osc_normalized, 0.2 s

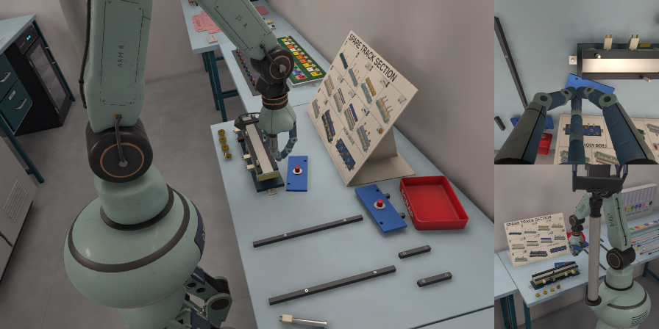R 333 73 121, 0 1 -100, 49 87 0, 0, tips 0 -9 147, 7 4 147, -7 4 148. Base. Camera 179 -620 677, 7 77 -63, 97 -20 -13

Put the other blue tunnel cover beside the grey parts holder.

[0.000, 0.000, 0.000, 0.000, 0.000, 0.000, 1.00, 0.000, 0.013, -0.007, -0.031, -0.019, -0.009, 0.027, -0.016, -0.016, 0.000, 0.000, 0.000]
